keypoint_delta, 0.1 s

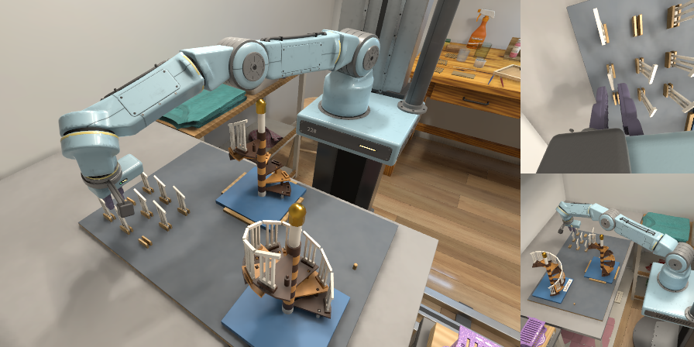R -329 451 453, -19 97 16, 57 -2 82, 14. Base. Camera 566, -1 64 77, 100 1 0

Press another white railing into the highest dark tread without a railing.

R499502500500500501500500501 B500500500
